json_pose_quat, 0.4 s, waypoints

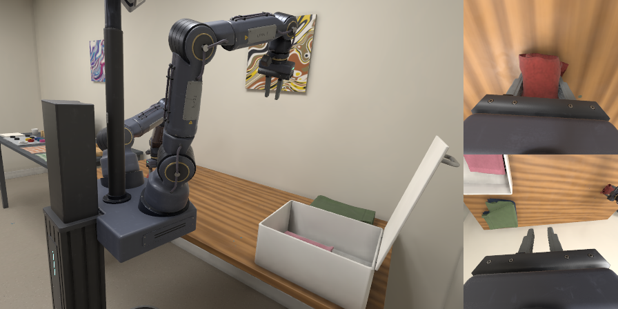R 397 -299 565, 36 27 -89, -28 94 17, 28. L 448 511 16, 0 0 -100, 100 -4 0, 60. Base. Camera -393 -804 550, 74 63 -23, 66 -75 8
{"right": {"position": [0.397, -0.299, 0.565], "rotation": [0.200, -0.122, 0.965, 0.114], "gripper": 0.028}, "left": {"position": [0.448, 0.511, 0.016], "rotation": [0.001, 0.722, 0.692, 0.001], "gripper": 0.060}, "base": [0.000, 0.000, 0.000]}

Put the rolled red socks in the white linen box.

{"right": {"rotation": [0.200, -0.125, 0.965, 0.114]}, "left": {"position": [0.448, 0.510, 0.016], "rotation": [0.001, 0.720, 0.694, -0.001], "gripper": 0.057}, "base": [0.000, 0.001, 0.000]}
